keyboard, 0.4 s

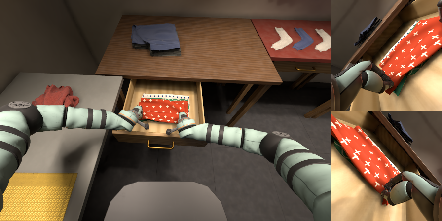R 82 679 347, 1 99 10, 7 -10 99, 0, tips 14 40 101, 17 49 105, 3 47 104. L -135 648 363, 0 100 9, -7 9 -99, 0, tips 10 -37 103, 17 -35 103, 3 -43 106. Base. Head 0 49. Camera 1322, 0 85 53, 100 0 0

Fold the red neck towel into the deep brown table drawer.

R> thumb 1 3 -1 middle 0 -3 -1
